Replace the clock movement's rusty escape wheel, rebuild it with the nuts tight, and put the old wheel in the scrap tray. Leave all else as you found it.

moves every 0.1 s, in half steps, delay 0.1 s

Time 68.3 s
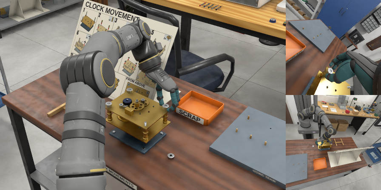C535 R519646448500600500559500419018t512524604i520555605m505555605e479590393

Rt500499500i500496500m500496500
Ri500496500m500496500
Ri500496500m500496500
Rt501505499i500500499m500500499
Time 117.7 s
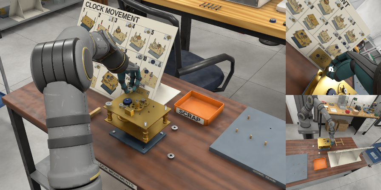C535 R492646469500600499562501578010t512528604i520552605m505551605e470572375

R501502497500376500500
R502500499503386501500
R502496499503406501500
R500494500501428504500
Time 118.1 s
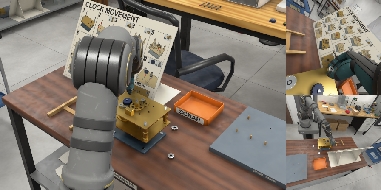C535 R493646469502600499496501600010t512529604i520552605m505551605e487569371

R500490500501444504500
R500490500501456504500t503510497
R500492500501472502500t503507498i499495499m500494498
hold
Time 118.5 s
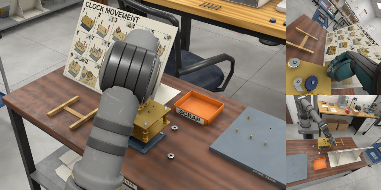C535 R493645469501600500464500593010t512529604i520551605m505551605e497572371

R499496498i499494498m500495498
Rt502509497
Rt502511496m500494497
Rt503513496i498493498m500493497
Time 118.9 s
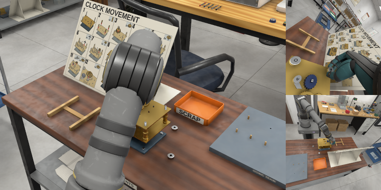C535 R493644469501600500461500592010t512528604i521551605m505551605e499573372

R499486498
R497470499
R473468496500520500500
R443478493500546500500t502509497i499494498m500495498
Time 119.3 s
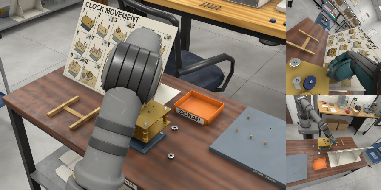C535 R492641469501600500463500593010t513528604i520551606m505550605e497572371

R417498491500570500500t501508498m500496498
R407512490500584500500
R415536491501592502500t501510497m500495498
R436568495503598501500t501512496i498493498m500495498
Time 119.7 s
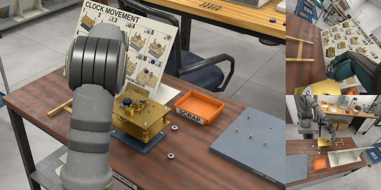C535 R479642467500600498500502600010t514527605i521551606m505550605e485568368

R455596498504600499500t501513496
R468614500503600497500
R477610499503592497500i498492497
R485590499503570497500
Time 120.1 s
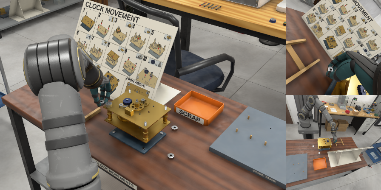C535 R470658467499600498554502584010t514528604i520551606m505550605e467571374

R493568498503546497500
R497550499501522497500
R500536500
R502522499
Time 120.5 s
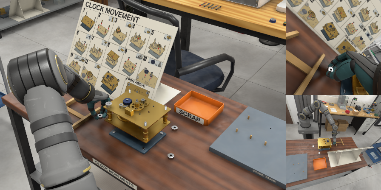C535 R468670467500600500574500567010t514528604i520551606m505550605e457580380

hold
hold
Rt500512496
hold
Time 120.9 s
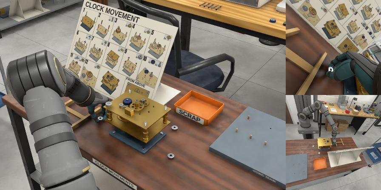C535 R468672467500600500574500567010t514528604i520551605m505550605e456582382

Rt500511497i499494498m500496498
Rt500504499i500497499m500498499
Rt501500500i500501500m500501500
Rt501499500
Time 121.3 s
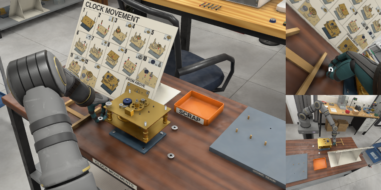C535 R468672467500600500574500567011t513527605i520552606m505550605e456582382

R502498499t500498500i499502500m500502500
R502484499t500498500i499502500m500502500
R502464499500502500500t500496500i500504500m500505500
R502440499500514500500t500495500i500505500m500506500
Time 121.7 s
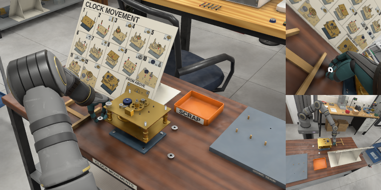C535 R468671467500600500574500567016t514525605i520554606m505553605e456581381

R502426499500530500500t499499500i500500499m500501500
R502404499500556500500t499498500i500501500m500502500
R502384499500580500500
R503372497500598500500
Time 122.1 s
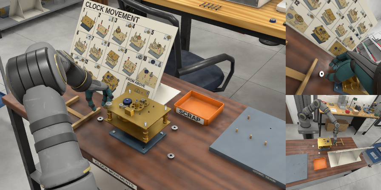C535 R469658467500600500587500550022t513522605i520557605m505556605e457579379

R507374489500606500500
R521402462498608501500
R539438433498606501500
R547474418498600501500
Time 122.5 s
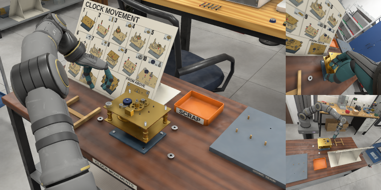C535 R471638464499600500600501492024t513521605i520557606m505558605e456585385

R548500422499588498500
R535522445497564499500
R520536471497538499500
R509544489
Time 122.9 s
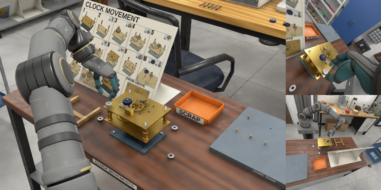C535 R477639452500600500584500445024t513521605i520557606m505558605e459585385

R505546496t500503500i500497500m500498500
R504534499t500506500i500494500m500495500
Rt500506500i500494500
Rt500506500i500493500m500495500
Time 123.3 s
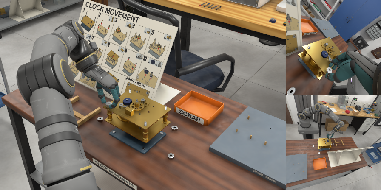C535 R478645451500600499582500443017t513524605i520554606m505555605e458586386

Rt500501500i500493500m500495500
R502500499i500499499m500495500
Rm500495500
Rt501506498i499494498m500499499
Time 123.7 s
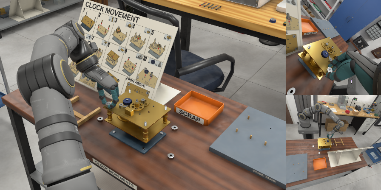C535 R478646451500600500582500443013t512525605i520551606m505550606e458586387

Rt501511497i499491498m500498498
R502500499500484500500t501515496i498489498m500495497
R502500499501444502500t501512497i498490498m500495498
R502498499501402502500i498490497
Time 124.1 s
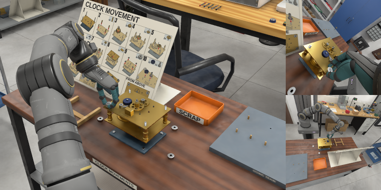C535 R478646451500600499585500447011t512527605i521550607m505550605e458586386

R502498499500376500500t502512496
R499500498500368500500t502514496m500495498
R499500498500366500500t503516495i498490496
R499500498500366500500
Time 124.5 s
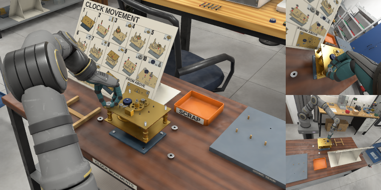C535 R478646451500600500597500524010t513527605i521549606m505549605e461570370

R499500498500366500500t502515495m500495497
R499500498500370500500
R499500498501380502500
R499500498501392502500
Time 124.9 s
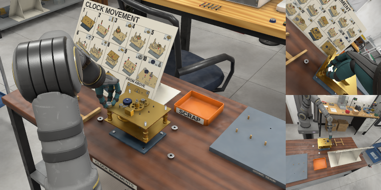C535 R478646451500600499553501585009t513528604i522550606m505550605e471563358

R499500498501402502500e551490482
R499502498500410500500t502512496i496489496m500492497
R502500499500414500500e554502504
R502502499500414500500
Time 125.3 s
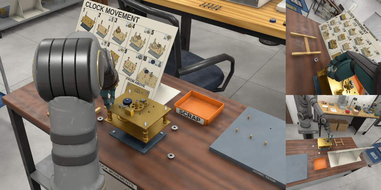C535 R478646451501600499507501600009t512529604i522550606m505551605e477562356

R502500499499406503500
R500500500499398504500
R500500500499386504500
R499500498499376504500
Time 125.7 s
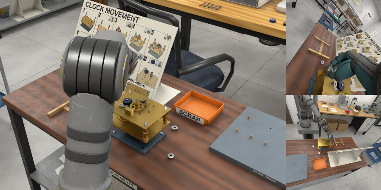C535 R478646451502600499453502588009t512528604i521550606m505551605e486563358

R499500498499368504500
R499500498497366505500
R499500498497366503500
R501500497497366503500t503515495i498491497
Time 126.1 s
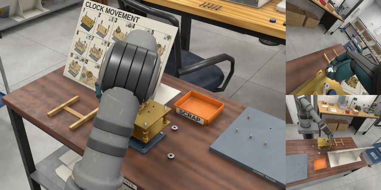C535 R478646451501600501402501522010t512527605i521548606m505549605e500575374

R501500497496366501500
R502500499496372501500
R502500499496406501500
Rt501513496i498493497m500496498
